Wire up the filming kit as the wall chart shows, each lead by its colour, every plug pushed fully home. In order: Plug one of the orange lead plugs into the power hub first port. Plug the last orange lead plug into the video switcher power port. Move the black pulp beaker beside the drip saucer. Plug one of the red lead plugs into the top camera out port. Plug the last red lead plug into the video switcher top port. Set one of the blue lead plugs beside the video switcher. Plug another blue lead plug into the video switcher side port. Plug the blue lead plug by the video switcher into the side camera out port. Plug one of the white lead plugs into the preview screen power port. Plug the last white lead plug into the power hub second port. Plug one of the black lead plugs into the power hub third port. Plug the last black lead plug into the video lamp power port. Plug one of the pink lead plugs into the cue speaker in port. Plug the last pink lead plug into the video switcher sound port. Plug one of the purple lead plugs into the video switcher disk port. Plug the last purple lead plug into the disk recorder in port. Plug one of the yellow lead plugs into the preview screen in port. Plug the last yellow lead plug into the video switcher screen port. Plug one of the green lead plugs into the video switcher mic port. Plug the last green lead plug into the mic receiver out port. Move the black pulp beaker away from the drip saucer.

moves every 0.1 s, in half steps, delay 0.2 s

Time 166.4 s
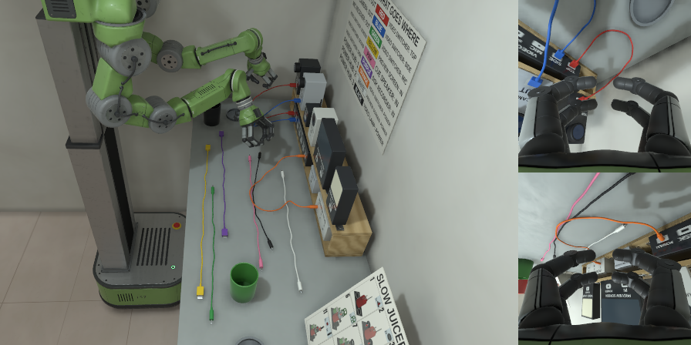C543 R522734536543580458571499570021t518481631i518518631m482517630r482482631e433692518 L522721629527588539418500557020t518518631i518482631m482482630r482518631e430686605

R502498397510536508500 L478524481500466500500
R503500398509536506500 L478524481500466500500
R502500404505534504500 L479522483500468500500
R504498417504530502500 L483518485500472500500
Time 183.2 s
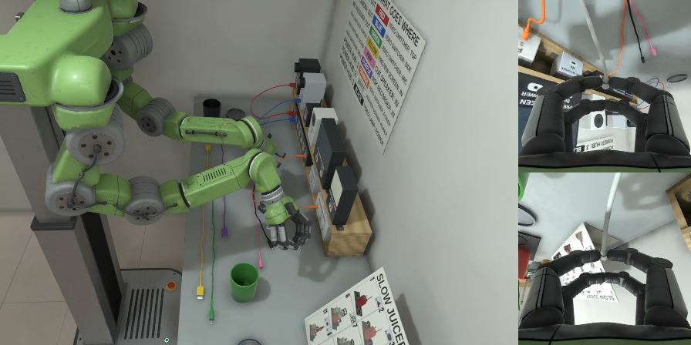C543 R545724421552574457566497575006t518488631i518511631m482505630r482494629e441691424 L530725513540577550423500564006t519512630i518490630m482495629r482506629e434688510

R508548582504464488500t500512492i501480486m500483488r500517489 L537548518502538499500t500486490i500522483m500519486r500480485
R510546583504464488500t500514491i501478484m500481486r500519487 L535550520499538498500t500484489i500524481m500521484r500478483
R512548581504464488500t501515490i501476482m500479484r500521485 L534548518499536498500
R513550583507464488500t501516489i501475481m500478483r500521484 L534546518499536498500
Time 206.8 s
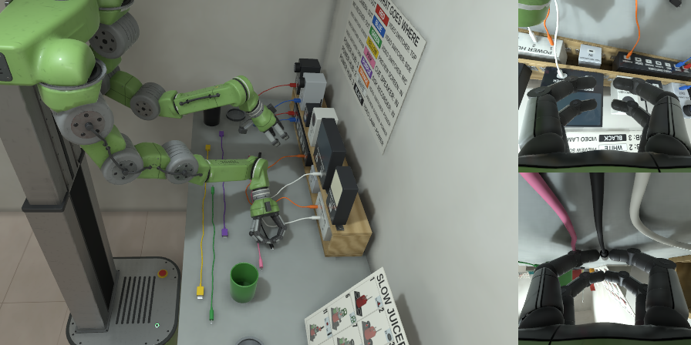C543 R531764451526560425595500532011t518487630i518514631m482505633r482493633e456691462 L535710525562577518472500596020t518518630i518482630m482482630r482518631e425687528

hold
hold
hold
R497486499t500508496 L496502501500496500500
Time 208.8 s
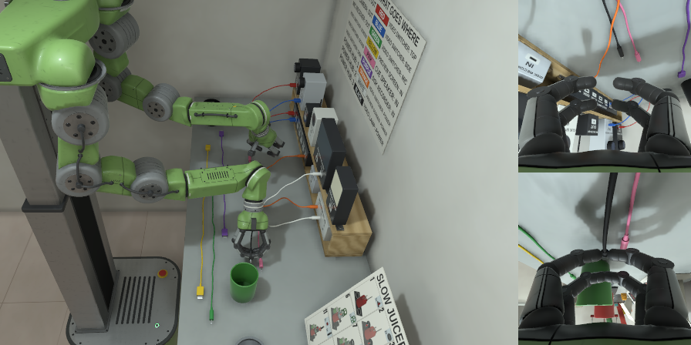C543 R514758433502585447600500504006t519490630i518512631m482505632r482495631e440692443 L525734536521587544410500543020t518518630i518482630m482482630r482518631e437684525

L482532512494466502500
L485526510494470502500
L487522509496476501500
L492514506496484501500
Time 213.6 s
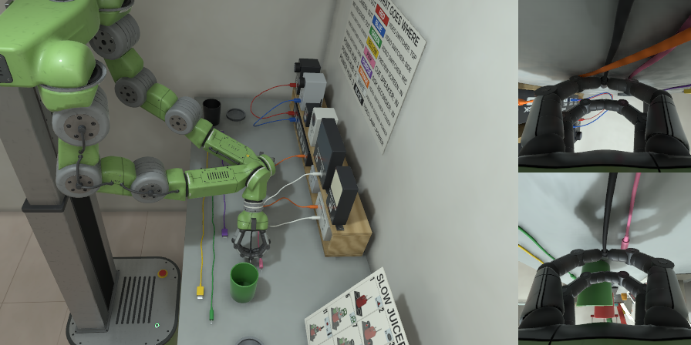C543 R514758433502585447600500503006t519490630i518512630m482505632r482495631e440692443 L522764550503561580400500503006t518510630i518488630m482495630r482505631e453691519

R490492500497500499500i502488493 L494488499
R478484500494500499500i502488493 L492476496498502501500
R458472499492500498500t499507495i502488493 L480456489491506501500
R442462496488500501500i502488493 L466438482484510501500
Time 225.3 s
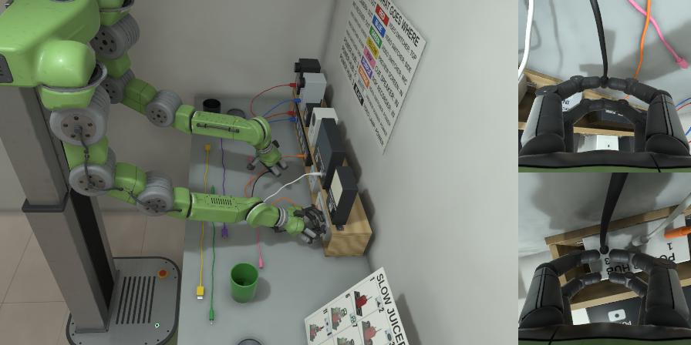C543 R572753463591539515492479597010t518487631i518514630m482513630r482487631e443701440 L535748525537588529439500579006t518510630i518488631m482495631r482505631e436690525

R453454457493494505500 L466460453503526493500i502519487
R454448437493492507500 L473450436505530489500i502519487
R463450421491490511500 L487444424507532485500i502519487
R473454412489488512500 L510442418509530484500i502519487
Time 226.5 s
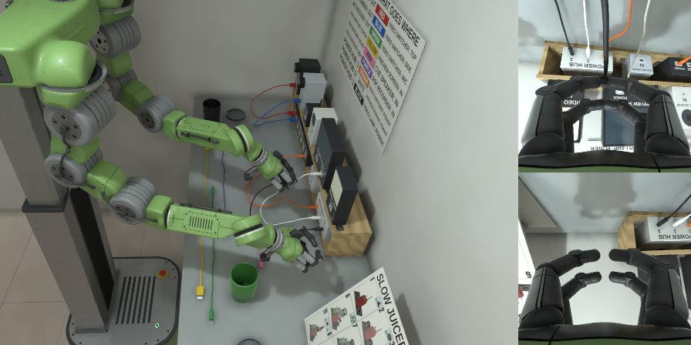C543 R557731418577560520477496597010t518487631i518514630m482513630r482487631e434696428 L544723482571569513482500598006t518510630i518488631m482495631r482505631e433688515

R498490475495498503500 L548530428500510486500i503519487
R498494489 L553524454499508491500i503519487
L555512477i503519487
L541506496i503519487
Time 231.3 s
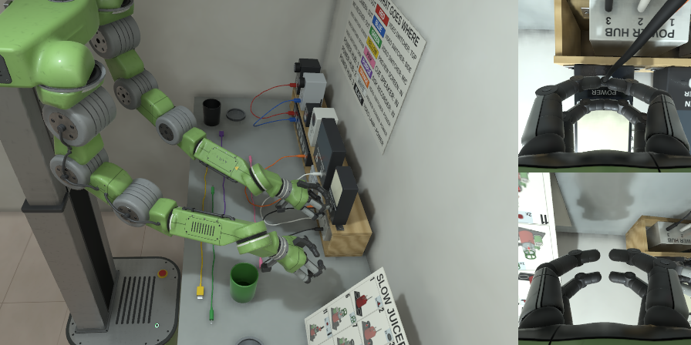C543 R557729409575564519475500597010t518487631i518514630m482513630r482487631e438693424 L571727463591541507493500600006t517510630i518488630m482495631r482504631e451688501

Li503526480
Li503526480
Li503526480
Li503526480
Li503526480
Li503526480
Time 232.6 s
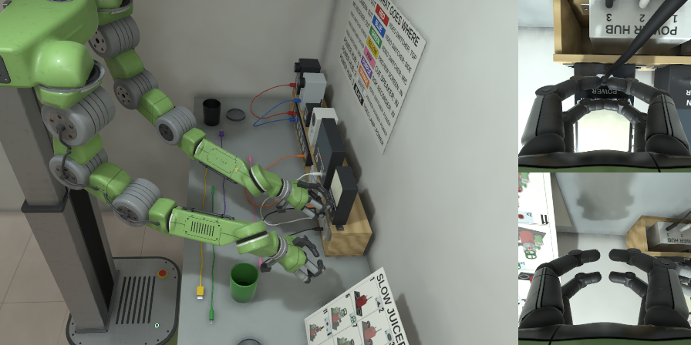C543 R556729409575564519475500597010t518487631i518514630m482513630r482487631e438693424 L571726463591540507493499600006t518510630i518488630m482495631r482504631e451688501

Li503526480
L507494503i504526480
Li504526480
R499498503 Li504526480
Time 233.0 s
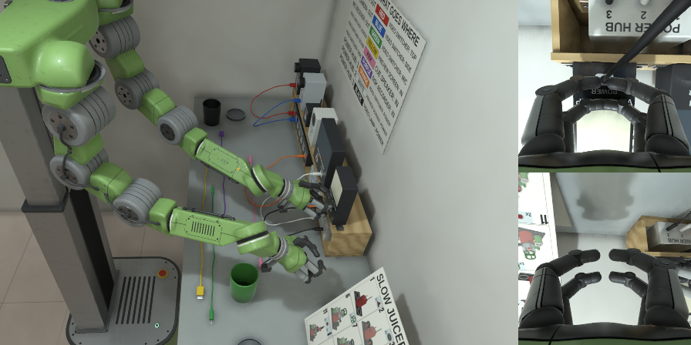C543 R557729409575564519475500597010t518487631i518514630m482513630r482487631e438693424 L573726463591540507493499600006t518510630i518488630m482495631r482504631e452688501

Li504526480
L504494502t500491494i502515491m500516490r500484490
L498494501t500500501i500501500m500501500r500499500
L495494503t500501500i500499500m500499500r500501500
Lt500502500i500498500
Lt500502499i500498500m500499499r500501499
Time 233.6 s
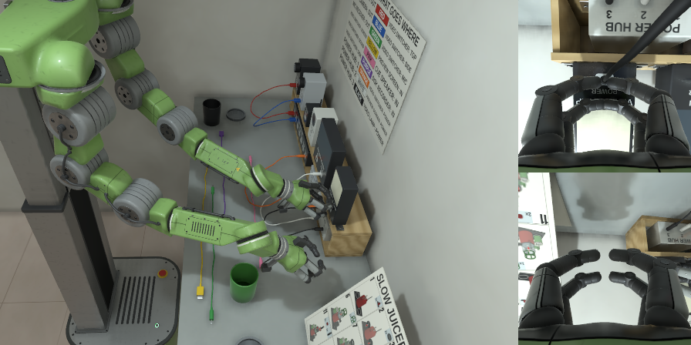C543 R557729409574564519475500597010t518487631i518514630m482513630r482487631e438693424 L572726463591540507493499600006t518510630i518488631m482495631r482505632e451688501

Lt500503499i500497499m500498499r500502499
Lt500502500i500497500
Lt500500501i500499500m500495500r500505500
Li500502501r500505500
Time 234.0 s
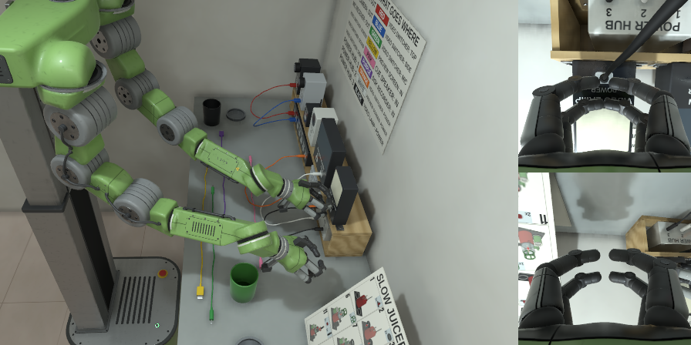C543 R557729410574564519475500597010t518487631i518514630m482513630r482487631e438693424 L572726463592539507493500600011t518513630i518486631m482492631r482507631e451689501

Li500503500
hold
R497498502500502500500t500495500i500505500m500505500r500495500 L493494500
R493498505499506503500 L484488501
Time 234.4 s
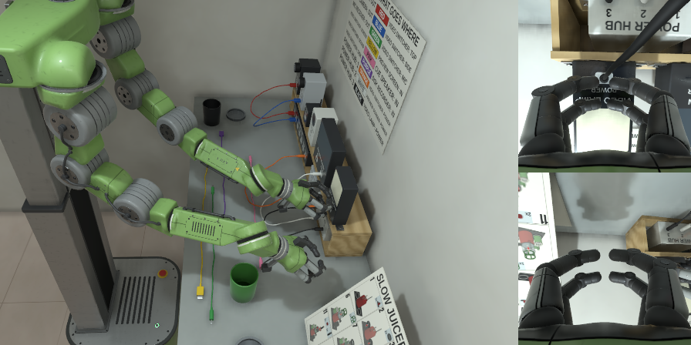C543 R557729409574564519475500597010t518487631i518514630m482513630r482487631e438693424 L572726463592539507493500600011t518513631i518486631m482488631r482512631e451689501

R490502510498512504500 L467476505500498500500
R485504517499520506500 L449462513499494503500
R481506522499528506500 L441458531499488506500t500505500i500495500m500495500r500505500
R479504522497532507500 L446462556500480507500
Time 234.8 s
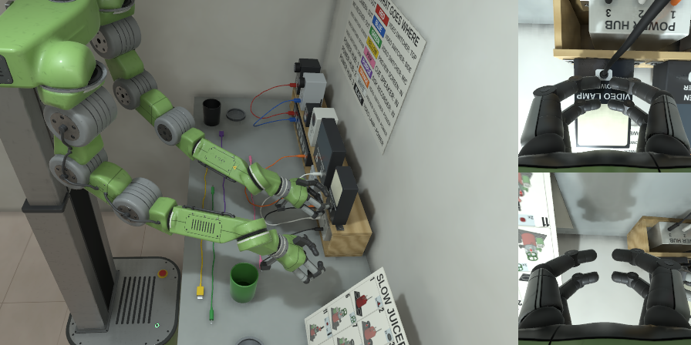C543 R556730410574565516479500598019t518483631i518518630m482518630r482483631e436693425 L569724463592540507492500600010t518513631i518487631m482487631r482513631e448690502

R479508522498534508500 L460476580498472508500
R480510524501534509500 L481492593498468511500
R480510524501534509500 L493504597496466512500
R480508521501534509500 L494508598496466515500
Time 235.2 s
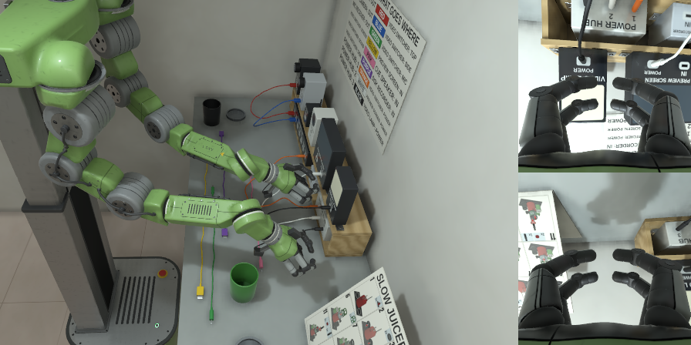C543 R552731414572569499501500600020t518482631i518518630m482518631r482482631e431694430 L558717474588544518480500598019t518518631i518482631m482483631r482517631e440692507

R477510520501534509500 L489508597494466516500m500500499
R476508521503536508500 L484508598494466516500
R474508522503536508500 L480508598491468516500
R475508524503534508500 L476508596490468517500
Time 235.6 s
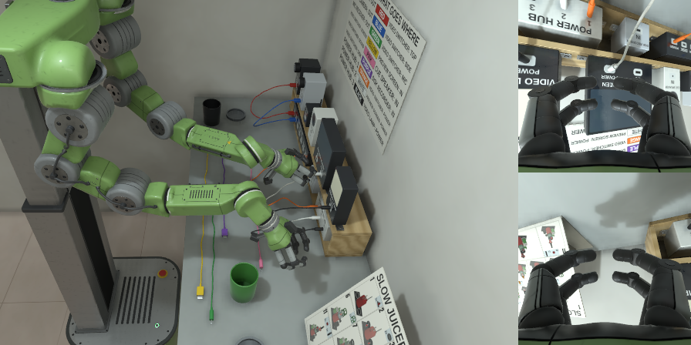C543 R548734417565574482526500597020t518482631i518518630m482518631r482482631e430693433 L557719495576554536457500590020t518518631i518482631m482482631r482518631e442691511

R477508523503534508500 L475508595490470517500
R479508522504534509500 L472510594489470515500
R476508521506534508500 L468512592487470516500
R475508520505534507500 L465512587486470515500
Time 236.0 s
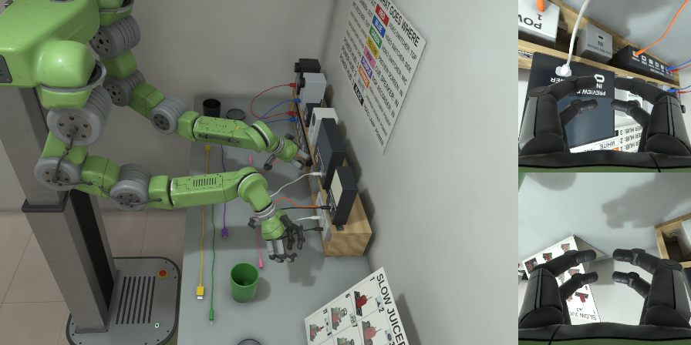C543 R543736422555578469550500587020t518482631i518518630m482518631r482482631e431692436 L552721515560564547438500579020t518518631i518482631m482482630r482518631e443689516

R473508521505536507500 L462514582486470515500
R474508522506536505500 L459516579486468512500
R474510522506534505500 L456522574486468512500
R475510520507534507500 L454526568487468509500
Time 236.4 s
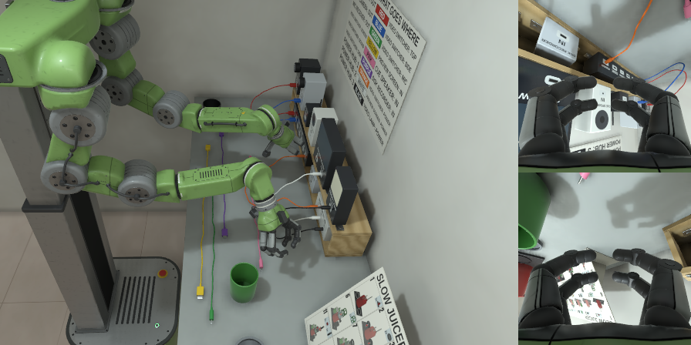C543 R538738426541581459570501572020t518482631i518518630m482518631r482482631e435690438 L545724534542575551423500564020t518518631i518482631m482482630r482518631e444688522

R473510521509534506500 L451528563488468508500
R474508522508534504500 L446534556488466508500
R474508522508534504500 L447534551489466505500
R473510521509536503500 L447534546489468505500
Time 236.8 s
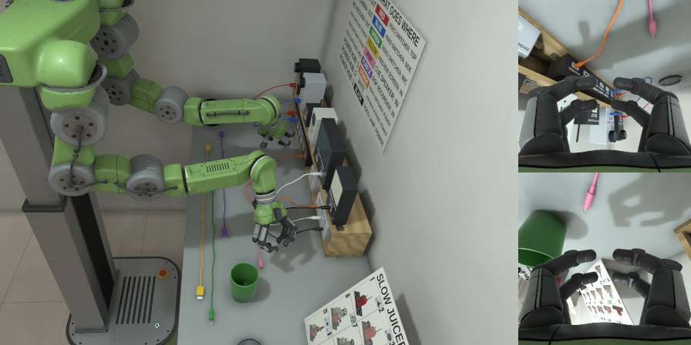C543 R532741430527585455586500552020t518482631i518518630m482518631r482482631e439687441 L535730549525582551410500544020t518518631i518482631m482482630r482518631e443687527

R473510521509534503500 L450532537491472504500
R474508522509532503500 L456528528494476502500
R476508519507530503500 L467520520496482501500
R481506515506524501500 L479512512496488501500
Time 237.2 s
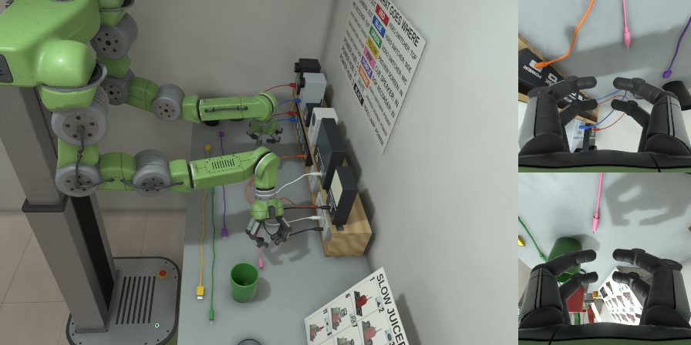C543 R526743435512588455597500526020t518482631i518518630m482518631r482482631e444684443 L522739559510587548402500520020t518518631i518482631m482482630r482518631e438689532

R485504510506518501500 L489506505
R490502507504512499500 L494502502
R494502502503506501500
R496500501
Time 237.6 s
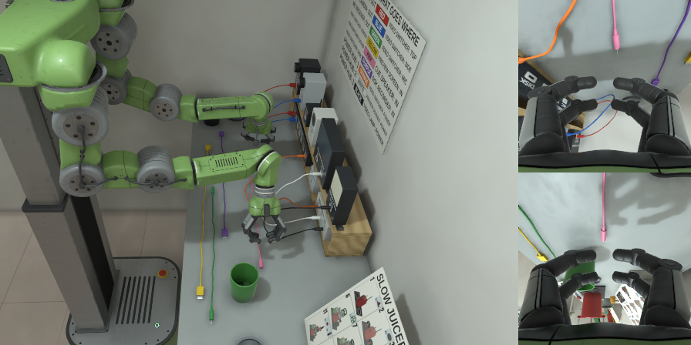C543 R522745439504590457600500510020t518482631i518518630m482518631r482482631e445682444 L519741561506589546401500513020t518518631i518482631m482482630r482518631e437689532

hold
L499498498
hold
hold
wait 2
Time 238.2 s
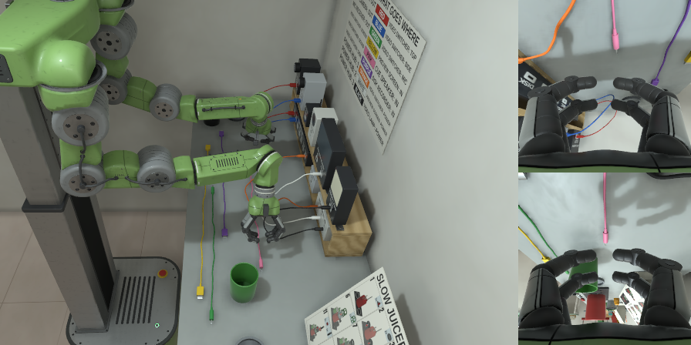C543 R522745439503591458600500508020t518482631i518518630m482518631r482482631e445682444 L519741561506589546401500513020t518518631i518482631m482482630r482518631e437689532

hold
R498500497
L498498497
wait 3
R499502498496500501500
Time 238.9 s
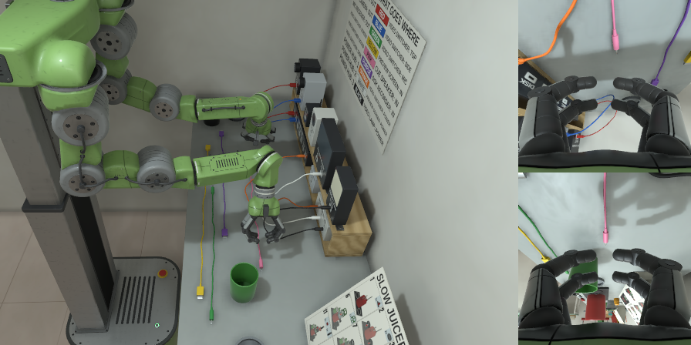C543 R522745438503591458600500508020t518482631i518518630m482518631r482482631e445682444 L518741561506589546401500513020t518518631i518482631m482482630r482518631e437689532

R499506496490502500500
R500514490482502498500
R500524486476500497500
R500532483469500497500
R502538482465502495500
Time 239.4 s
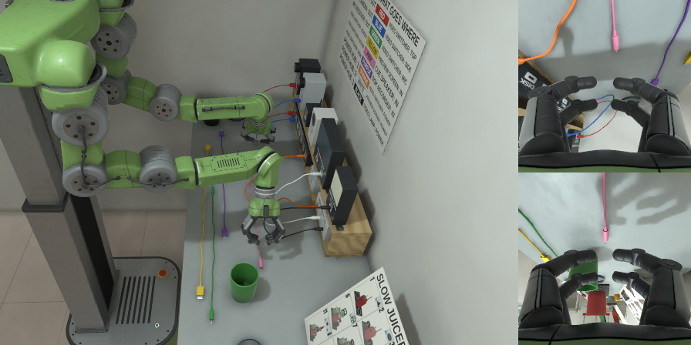C543 R522747437503587451600501507020t518482631i518518630m482518631r482482631e447683445 L518741561506589546401500513020t518518631i518482631m482482630r482518631e437689532

R501542484465502495500
R500546486466502496500
R499544488472500498500
R500542493479500497500t500504500i500498500m500497500r500503500
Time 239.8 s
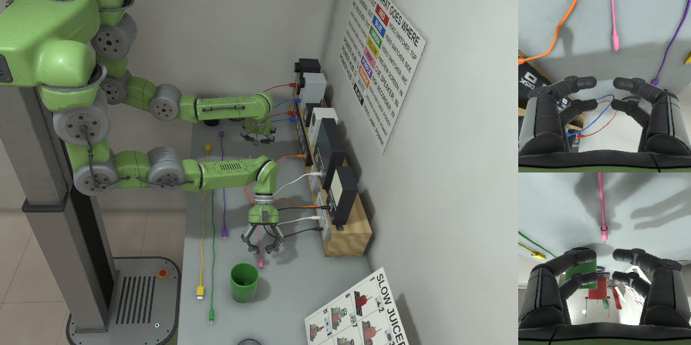C543 R523756433504571430600500505020t518482631i518518630m482518631r482482631e453688451 L518741561506588546401500513020t518518631i518482631m482482630r482518631e437689532

R498532497489498498500t500506500i500495500m500495500r500505500
R498518497494498499500m500495500r500505500
R496508498t500503500i500495500m500495500r500505500 L497498499
R497502499t500503500i500495500m500495500r500505500
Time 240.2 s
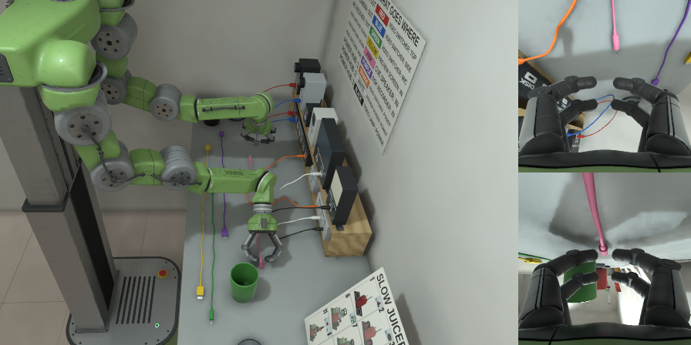C543 R523763431504561421600500505015t518486631i518517630m482516631r482485631e457690454 L519741561506589546401500513020t518518631i518482631m482482630r482518631e437689532

Ri500500501m500495500r500505500
Rt500498500i500501500m500495500r500505500e499516498
Rm500495500r500505500e499516498
Rt500500499i500499499m500500499r500501499
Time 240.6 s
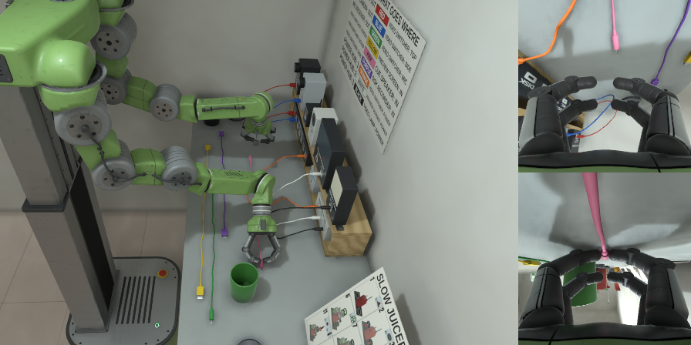C543 R523764431504560420600500506008t518489631i518513631m482510631r482490631e457690454 L518741561506589546401500513020t518518631i518482631m482482630r482518631e437689532

Rt500508496i500489495m500492494r500509494
Rt500513493i500482490m500484489r500516488
Rt500508496i500488494m500489494r500510493
R498492501m500491495 L496500498500498500500
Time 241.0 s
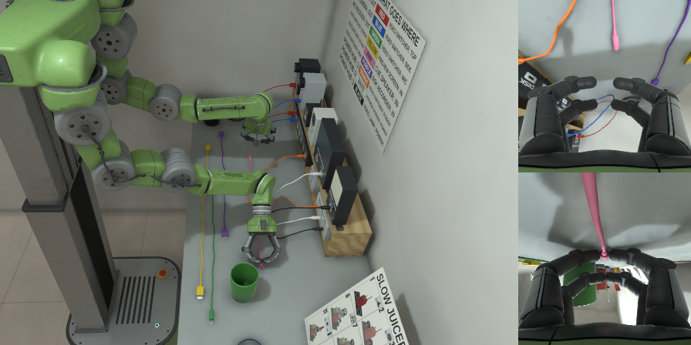C543 R523764431504560420600500506007t518489630i518512630m482507629r482495629e457691454 L519741561506589546401500513020t518518631i518482631m482482630r482518631e437689532

R497482502502500499500 L494502492500494500500
R498466504506500498500 L488504482497488499500
R496446505513500501500 L480508470496482501500
R497442502518500502500t500508495i500487492m500490494r500510493 L476512465496478501500
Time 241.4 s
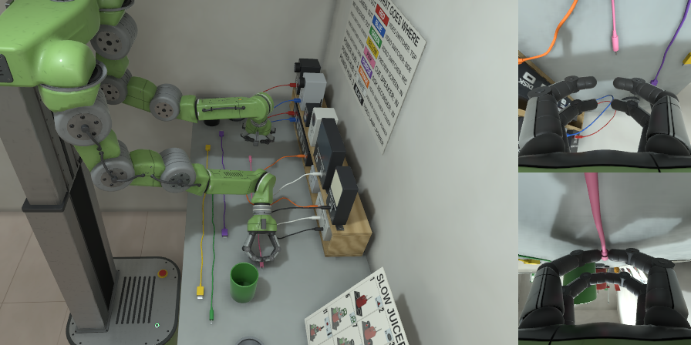C543 R523763431505561421600500506006t518490630i518512630m482506629r482495629e456691453 L518742560505589546401500511020t518518631i518482631m482482630r482518631e438689532

R496460498520500501500t500510494i500485491m500488492r500513492e482494481 L479512466497480499500
R498480497517502500500t500511493i500482489m500485491r500515490e490498485 L482510471497484499500
R499492496513502501500i500483489m500486491e498500489 L488506482497488499500
Rt500507496i500488494m500491495r500509495 L493504490
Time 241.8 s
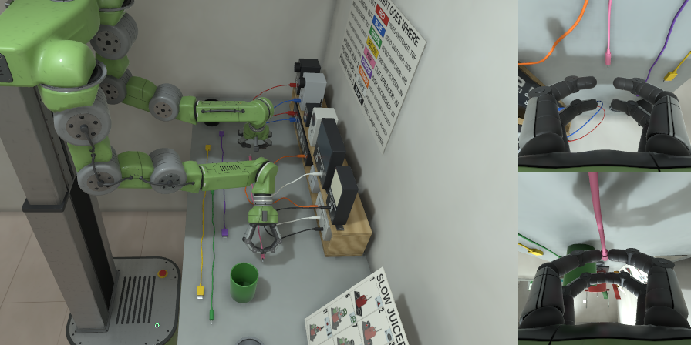C543 R522753432505571430600499506006t518490630i518512630m482506629r482495629e449689449 L514744553498590544400500496020t518518631i518482631m482482630r482518631e437688530

L497502495498498501500
R498498501500500500500i500488493r500509494
hold
hold
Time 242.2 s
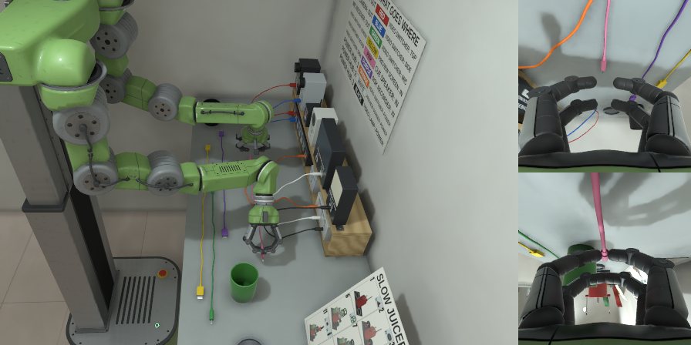C543 R523752432504574433600500505006t518490630i518512630m482506629r482495629e449689448 L513745551496590543400500492020t518518631i518482631m482482630r482518631e438687530

hold
L498502504504500499500
L499506506509500499500
L500514510517500500500
L497524514526502502500
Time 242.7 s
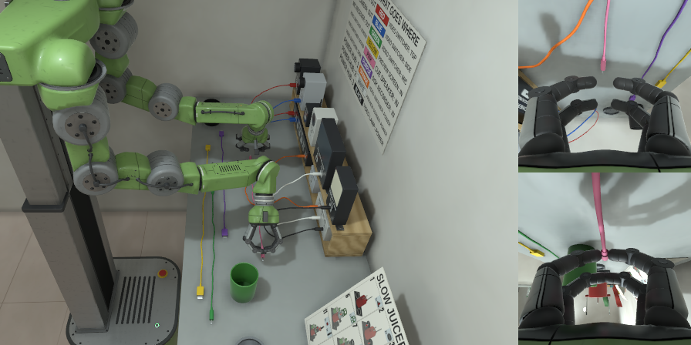C543 R523752432504574433600500505006t518490630i518512630m482506629r482495629e449689448 L513746552496589544400500492020t518518631i518482631m482482630r482518631e438688530

L497532517531502503500
L498538518534502501500
L498542518534502501500
L497546517534504501500
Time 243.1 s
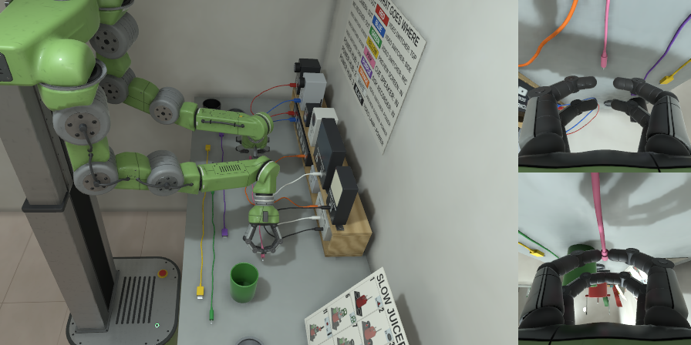C543 R523752432504574433600500505006t518490630i518512630m482506629r482495629e449689448 L513750555495581558400500492020t518518631i518482631m482482630r482518631e439690528

L498546511529504500500
L497542507522502500500t500497500i500503500m500502500r500497499
L498530504513502501500t500495500i500505500m500505500r500494499
L497520502507502500500i500505500
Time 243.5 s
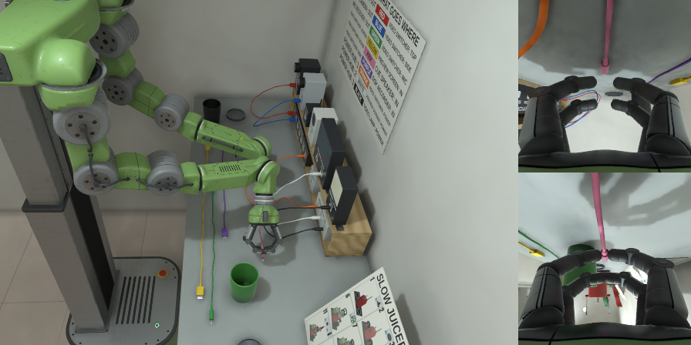C543 R523752432504574433600500505006t518490630i518512630m482506629r482495629e449689448 L513759559495565576400500494020t518518631i518482631m482482630r482518631e443694525

Lt500496500i500505500m500505500r500495500
L497502499499500498500t500497500i500505500m500505500r500495500
Lt500497500i500505500m500505500r500495500
Lt500502499i500500499m500505500r500495500
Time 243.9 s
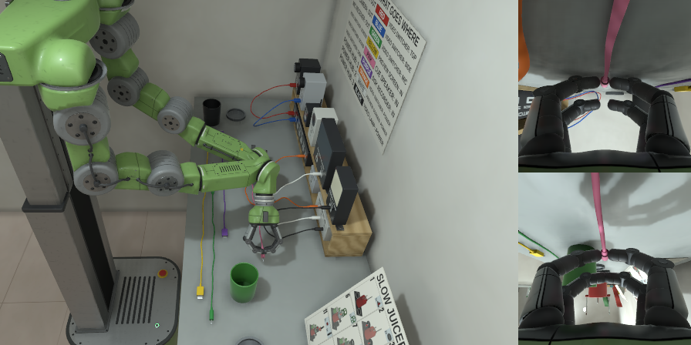C543 R523752432504574433600500505006t518490630i518512630m482506629r482495629e449689448 L513764559496560580400500495010t518513631i518487631m482487630r482512630e446695524

Lm500505500r500495500
Lt500499499i500502499m500501500r500499500
Lt500491496i500512494m500509494r500491494
Lt500486492i500520488m500517487r500483487
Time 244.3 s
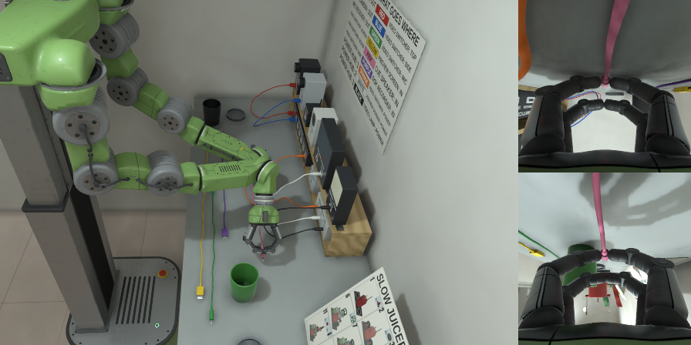C543 R523752432504574433600500505006t518490630i518512630m482506629r482495629e449689448 L513764559496561580400501494010t518514631i518488631m482493631r482507631e446695524

R496498501 L497496499t501489494i500516491m500513491r500487491
R489494502500496500500 L496486498t501492496i500513493m500509494r500491494
R482490505500494500500 L494472495497500499500
R464482510500488500500 L481450494493500500500
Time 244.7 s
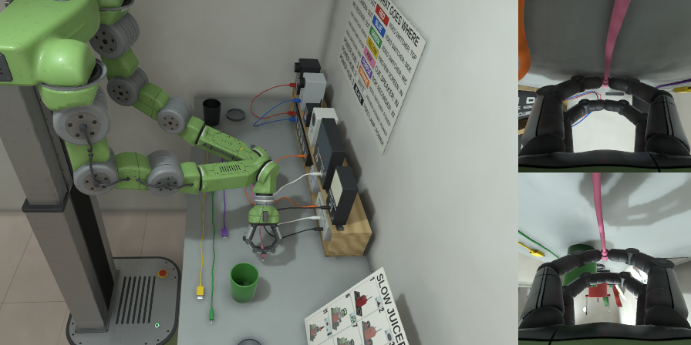C543 R523752432504574433600500505006t518490630i518512630m482506629r482495629e449689448 L513764559496561579400500494006t518512630i518489630m482494630r482505629e446695524

R448474516500482500500 L464432493490500500500
R439468520500478500500t500508495i499487492m500490494r500510493 L443428495486500500500t499491495i500514492m500511493r500490493
R437466521500478500500t500509494i499484490m500488492r500513491 L430434497483500500500t499490493i500516490m500513491r500487491
R445472518501480502500t500511493i499482488m500485490r500515489 L432448503486498500500t500488492i500519488m500515489r500485489
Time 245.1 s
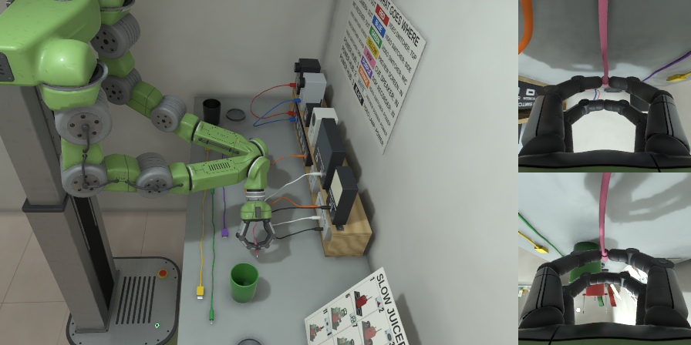C543 R516749434510574434599500514006t518490630i518512630m482506629r482495629e439691446 L509755558496564577400500495006t519512631i518489630m482494630r482505630e438694525

R459480514501484502500t501513491i499480486m500483488r500517487 L445462504488498501500t500487491i500521485m500518487r500483487e446498513
R475488510498490501500t501514490i499478484m500481486r500519485 L462476502492498503500t501485490i500523483m500520485r500481485
R485494506498496501500t500516489i499476482m500479484r500521483 L477488501497498502500t500484488i500525481m500522483r500479483
R492496503t499512492i499480487m500484489r500517488 L488496501498498501500
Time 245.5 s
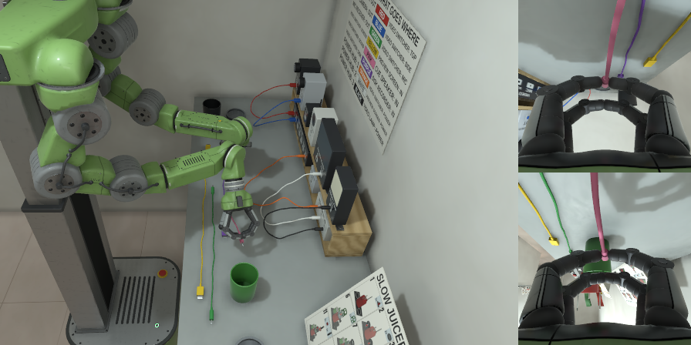C543 R504743439521575437595499530006t519490630i518512630m482506629r482495629e424691441 L495743558498573568400501496006t518511630i518489631m482494629r482505629e420693529

Rt499509494i499485491m500489493r500512492 L494498502t500487491i500521485m500516488r500484488
Rt500507496i500488493m500492495r500509495 Lt500491494i500516490m500511493r500489493
Rr500509494 Lt500493496i500513493m500508495r500492495
hold
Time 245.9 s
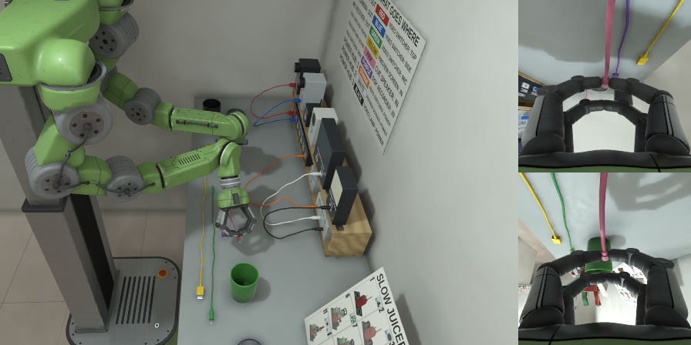C543 R504742439521575437595500531006t518490630i518512630m482505629r482495629e423690441 L493742558496574567400500495006t518511630i518489631m482495629r482505629e419693530

hold
hold
R506494501503496501500 L505492497500504500500
R515484504504492502500 L511482495500508500500
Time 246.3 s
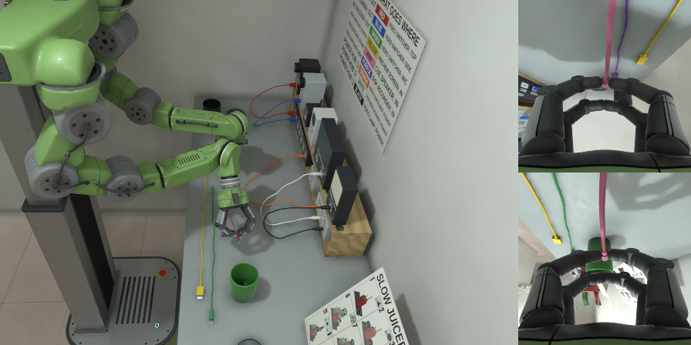C543 R503742439521575437595500531006t518490630i518512630m482506629r482495629e423690441 L493742558496574567400500495006t518512630i518489631m482494629r482505629e419693530

R529468507507488503500 L523466491499516498500
R542456512512482504500 L536450490497522499500
R553446514515478504500 L546438486498528501500
R561440519515474507500 L552432484498532501500
